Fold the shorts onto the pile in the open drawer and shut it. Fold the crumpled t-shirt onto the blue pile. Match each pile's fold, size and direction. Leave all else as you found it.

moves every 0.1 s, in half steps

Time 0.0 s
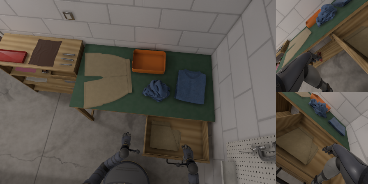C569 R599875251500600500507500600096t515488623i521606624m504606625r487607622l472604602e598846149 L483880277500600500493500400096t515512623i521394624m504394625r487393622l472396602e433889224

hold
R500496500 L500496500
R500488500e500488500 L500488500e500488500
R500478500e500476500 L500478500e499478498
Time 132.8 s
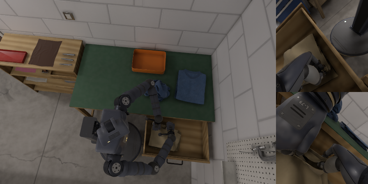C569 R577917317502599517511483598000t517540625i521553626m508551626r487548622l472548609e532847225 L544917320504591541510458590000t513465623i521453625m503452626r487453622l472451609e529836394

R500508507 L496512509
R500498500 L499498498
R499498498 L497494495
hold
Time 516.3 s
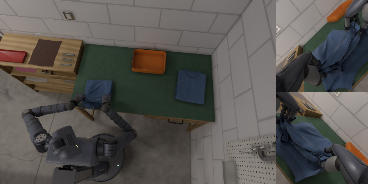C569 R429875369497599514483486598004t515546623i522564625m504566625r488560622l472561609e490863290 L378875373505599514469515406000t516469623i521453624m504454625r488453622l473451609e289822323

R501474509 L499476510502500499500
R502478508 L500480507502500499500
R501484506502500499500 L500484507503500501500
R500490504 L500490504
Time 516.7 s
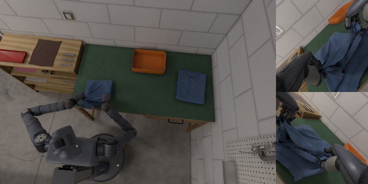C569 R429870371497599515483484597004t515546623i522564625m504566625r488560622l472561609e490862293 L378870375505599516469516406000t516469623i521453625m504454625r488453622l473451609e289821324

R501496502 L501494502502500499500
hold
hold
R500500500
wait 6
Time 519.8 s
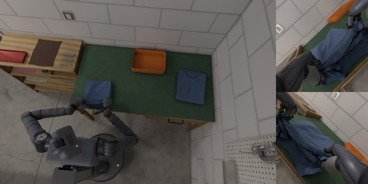C569 R430881364495598521483479596004t515546623i522564625m504566625r488560622l472561609e494865279 L377881367507598519470520407000t516468623i521453625m504453625r488453622l473451609e287826318

R501498495t502502496i499496498m500501499r500510500l500511501 L500498496t501489496i500495499m499487500r498482502l497483502
R500498493t500475501i499511500m500510500r500513500l500516501 L500498493t499512502i500474502m499474501r499472501l499471500
R499496491t500468502i500515500m500513500r500517499 L499496491t499520502i500473501m499470501r500473499
R499494491t500467501i500516500m500513500l501511499 L500494493t499525502i499475499m500478499r501483498
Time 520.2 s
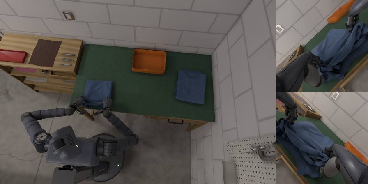C569 R430880362495598521483479596039t515522624i521576625m504577625r488576622l472577610e495865279 L377880366507598519470520407037t515479624i521429626m504426626r487425622l471424610e287826318

R499492494t500483500i500508500m500506500l500506499 L499492494t500512500i500487498m500489499l502492499
R499492494t500496500i500502500m500501500r500502500 L499490494t500503500i500495499m500497499
R499488494 L500490496
R500486496t500506500i500497500r500495500l500496500 L501488495
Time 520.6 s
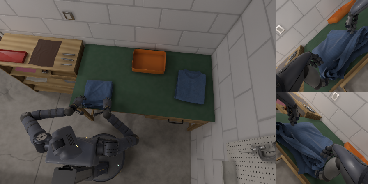C569 R430878361495598521483479596052t515513624i521580625m504580625r488580621l472581610e495865278 L376878365507598519470520407051t515486624i521420625m504420625r487421622l473419609e286826318

R500484496t500501500i500499500r500500501l500501500e503496510 L501484495
R500482496r500501500l500501500e502496511 L500482496
R499480498499502498500e498496513 L501480497
R498478501e496496516 L500478500498500501500
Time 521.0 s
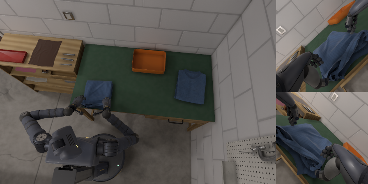C569 R430874360496598520483479596050t515514624i521579625m504580625r488580621l472582610e495864281 L377874364507598519470520407050t515486624i521421625m504420625r487421622l473419609e286824318

R500470504497500499500 L500470504
R502460508496500498500 L501460509497500502500e500474516
R503450517496500498500 L502452515495500503500
R501446525495500499500 L504450523495502503500
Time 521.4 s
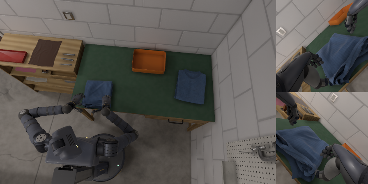C569 R430865363497598518483482597050t515514624i521579625m504579625r488580621l472582610e493862288 L377865366505599516469517406050t515486624i521421625m504420625r487421622l473419609e286819321

R501448532493498500500 L505452532494502501500
R500454539495498499500 L506454541494502501500
R502462546495498499500 L507460547497502502500
R502466550495498499500 L507466550497504502500
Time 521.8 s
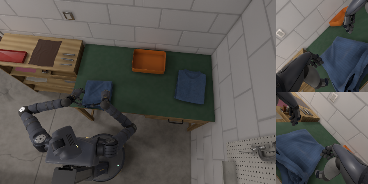C569 R430856370498599513482486597050t515514624i521579625m504579625r488580621l472582610e489858301 L378856374504599513468513406050t515486624i521421625m504420625r487421622l473419609e289814326

R501474548496498500500 L507474547496502500500
R502482543497498499500 L507480543e513484518
R501488532 L505486532498502501500e511484514
R502492522500500500500 L502492522
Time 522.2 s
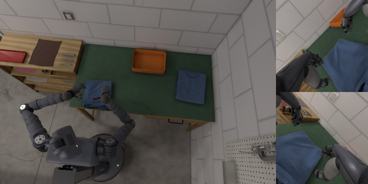C569 R431851380498599511480489597050t515514624i521579625m504580625r488580621l472582610e487853309 L379851384503599510466510407050t515486624i521421625m504420625r487421622l473419609e292810330

R502496511500500500500 L502498511
R499498503
hold
hold
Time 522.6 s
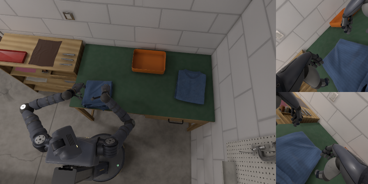C569 R431851381498599510480489597050t515514624i521579625m504580625r488580621l472582610e486852310 L379851385503599510466511407050t515486624i521421625m504420625r487421622l473419609e292810330

R501500509t500499500i500501500m500501500r500501500l500501500 L500500507t500501500i500499501r501499500l500499500
R502502520497500499500 L501500518498500501500
R501502532 L506502529496500500500i500499500m500499500
R500504542496500500500 L508504540496500500500r500499500
